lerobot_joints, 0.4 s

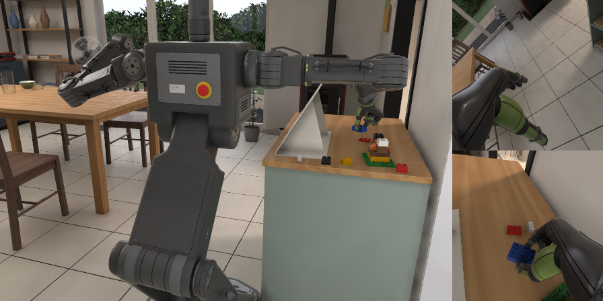R joints 90 83 -105 98 57 -42 78, 508 -479 897, 21 26 -94, 77 -63 0, 15, tips 15 26 124, 15 66 125, 6 45 63, -10 43 56, -22 42 50. L joints -3 69 34 118 72 -90 16, 388 444 1028, 0 0 -100, -100 0 0, 96, tips 15 12 123, 21 -106 124, 4 -106 125, -13 -107 122, -28 -104 102. Torso joints 400. Base. Camera -1017 -465 1265, 89 33 -31, 35 -94 0
{"right_j1.pos": 89.7, "right_j2.pos": 82.9, "right_j3.pos": -104.9, "right_j4.pos": 98.3, "right_j5.pos": 57.3, "right_j6.pos": -42.1, "right_j7.pos": 78.5, "right_grip.pos": 15, "right_thumb_x.pos": 15.2, "right_thumb_y.pos": 25.8, "right_thumb_z.pos": 124.5, "right_index_x.pos": 15.4, "right_index_y.pos": 66.3, "right_index_z.pos": 125.5, "right_middle_x.pos": 6.3, "right_middle_y.pos": 44.8, "right_middle_z.pos": 62.6, "right_ring_x.pos": -10.0, "right_ring_y.pos": 43.2, "right_ring_z.pos": 55.7, "right_little_x.pos": -21.9, "right_little_y.pos": 42.0, "right_little_z.pos": 50.5, "left_j1.pos": -3.5, "left_j2.pos": 69.1, "left_j3.pos": 33.8, "left_j4.pos": 118.3, "left_j5.pos": 72.2, "left_j6.pos": -90.2, "left_j7.pos": 15.6, "left_grip.pos": 100, "left_thumb_x.pos": 15.1, "left_thumb_y.pos": 12.0, "left_thumb_z.pos": 123.1, "left_index_x.pos": 21.1, "left_index_y.pos": -105.6, "left_index_z.pos": 124.2, "left_middle_x.pos": 4.0, "left_middle_y.pos": -106.2, "left_middle_z.pos": 125.3, "left_ring_x.pos": -12.5, "left_ring_y.pos": -106.9, "left_ring_z.pos": 121.5, "left_little_x.pos": -28.1, "left_little_y.pos": -104.4, "left_little_z.pos": 102.2, "t1.pos": 400.3, "forward.pos": 0.0, "left.pos": 0.0, "turn_left.pos": 0.0}

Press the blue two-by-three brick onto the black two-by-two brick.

{"right_j1.pos": 90.4, "right_j2.pos": 90.5, "right_j3.pos": -101.9, "right_j4.pos": 109.2, "right_j5.pos": 48.1, "right_j6.pos": -57.3, "right_j7.pos": 97.7, "right_grip.pos": 0, "right_thumb_x.pos": 17.2, "right_thumb_y.pos": 48.8, "right_thumb_z.pos": 117.4, "right_index_x.pos": 18.7, "right_index_y.pos": 43.8, "right_index_z.pos": 117.8, "right_middle_x.pos": 6.3, "right_middle_y.pos": 44.8, "right_middle_z.pos": 62.5, "right_ring_x.pos": -10.1, "right_ring_y.pos": 43.5, "right_ring_z.pos": 55.6, "right_little_x.pos": -21.5, "right_little_y.pos": 42.0, "right_little_z.pos": 50.3, "left_j1.pos": -3.5, "left_j2.pos": 69.1, "left_j3.pos": 33.9, "left_j4.pos": 118.3, "left_j5.pos": 72.2, "left_j6.pos": -90.2, "left_j7.pos": 15.6, "left_grip.pos": 100, "left_thumb_x.pos": 15.0, "left_thumb_y.pos": 12.0, "left_thumb_z.pos": 123.1, "left_index_x.pos": 21.1, "left_index_y.pos": -105.6, "left_index_z.pos": 124.2, "left_middle_x.pos": 4.0, "left_middle_y.pos": -106.2, "left_middle_z.pos": 125.3, "left_ring_x.pos": -12.6, "left_ring_y.pos": -106.9, "left_ring_z.pos": 121.5, "left_little_x.pos": -28.2, "left_little_y.pos": -104.3, "left_little_z.pos": 102.2, "t1.pos": 400.3, "forward.pos": 0.1, "left.pos": 0.1, "turn_left.pos": 0.0}
